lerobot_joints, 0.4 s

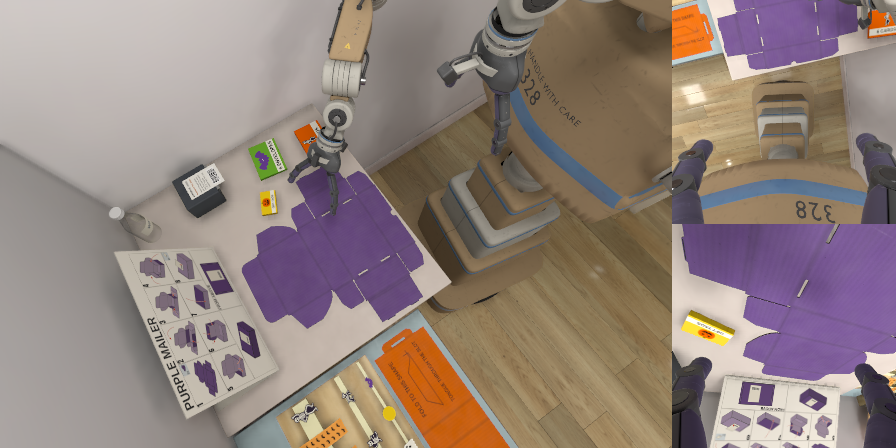R joints 93 26 -115 84 -35 -13 30, 567 -153 117, 51 28 -81, -44 90 4, 126, tips 0 -74 146, 0 74 147. L joints 163 -14 -118 79 -45 76 -72, 283 -18 453, 0 0 -100, 0 -100 0, 126, tips 0 75 146, 0 -74 147. Torso joints 505. Base. Camera 603 254 971, -7 -34 -94, -92 39 -7
{"right_j1.pos": 92.6, "right_j2.pos": 25.9, "right_j3.pos": -114.7, "right_j4.pos": 83.7, "right_j5.pos": -34.7, "right_j6.pos": -13.3, "right_j7.pos": 29.9, "right_grip.pos": 100, "right_thumb_x.pos": 0.0, "right_thumb_y.pos": -74.4, "right_thumb_z.pos": 146.1, "right_index_x.pos": 0.0, "right_index_y.pos": 73.7, "right_index_z.pos": 146.7, "left_j1.pos": 163.0, "left_j2.pos": -14.4, "left_j3.pos": -117.7, "left_j4.pos": 78.7, "left_j5.pos": -45.3, "left_j6.pos": 76.4, "left_j7.pos": -71.7, "left_grip.pos": 100, "left_thumb_x.pos": 0.0, "left_thumb_y.pos": 74.6, "left_thumb_z.pos": 146.0, "left_index_x.pos": 0.0, "left_index_y.pos": -74.0, "left_index_z.pos": 146.6, "t1.pos": 505.2, "forward.pos": 0.0, "left.pos": 0.0, "turn_left.pos": 0.0}

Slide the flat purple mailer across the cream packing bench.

{"right_j1.pos": 88.6, "right_j2.pos": 24.8, "right_j3.pos": -115.5, "right_j4.pos": 80.4, "right_j5.pos": -31.3, "right_j6.pos": -14.0, "right_j7.pos": 27.4, "right_grip.pos": 95, "right_thumb_x.pos": 0.0, "right_thumb_y.pos": -69.0, "right_thumb_z.pos": 146.2, "right_index_x.pos": 0.0, "right_index_y.pos": 67.5, "right_index_z.pos": 146.9, "left_j1.pos": 152.1, "left_j2.pos": -5.7, "left_j3.pos": -112.6, "left_j4.pos": 87.2, "left_j5.pos": -50.3, "left_j6.pos": 61.5, "left_j7.pos": -58.1, "left_grip.pos": 85, "left_thumb_x.pos": 0.0, "left_thumb_y.pos": 60.6, "left_thumb_z.pos": 150.1, "left_index_x.pos": 0.0, "left_index_y.pos": -53.4, "left_index_z.pos": 152.2, "t1.pos": 505.2, "forward.pos": 0.0, "left.pos": 0.0, "turn_left.pos": 0.0}
